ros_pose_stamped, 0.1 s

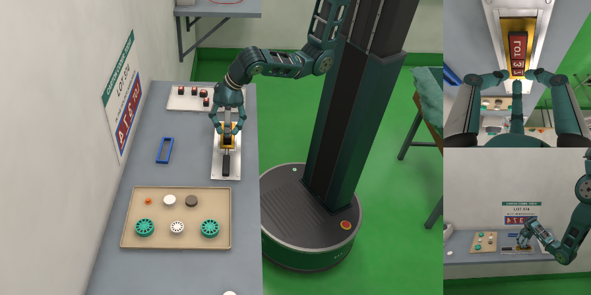R 444 23 58, 19 28 -94, -49 85 16, 21, tips 0 -25 152, 21 12 152, -7 4 151. Base. Camera 886 803 857, -34 -63 -70, -88 48 0
pose: {position: {x: 0.4438, y: 0.0230, z: 0.0580}, orientation: {x: -0.244, y: 0.954, z: 0.115, w: 0.129}}
gripper: {position: 0.0211}
thumb: {thumb_x: 0.0000, thumb_y: -0.0246, thumb_z: 0.1515}
index: {index_x: 0.0212, index_y: 0.0122, index_z: 0.1516}
middle: {middle_x: -0.0065, middle_y: 0.0038, middle_z: 0.1512}
base: {forward: 0.0000, left: 0.0000, turn_left: 0.000}

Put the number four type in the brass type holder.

pose: {position: {x: 0.4378, y: -0.0087, z: 0.0729}, orientation: {x: -0.195, y: 0.969, z: 0.107, w: 0.106}}
gripper: {position: 0.0265}
thumb: {thumb_x: 0.0000, thumb_y: -0.0247, thumb_z: 0.1515}
index: {index_x: 0.0215, index_y: 0.0122, index_z: 0.1516}
middle: {middle_x: -0.0155, middle_y: 0.0093, middle_z: 0.1517}
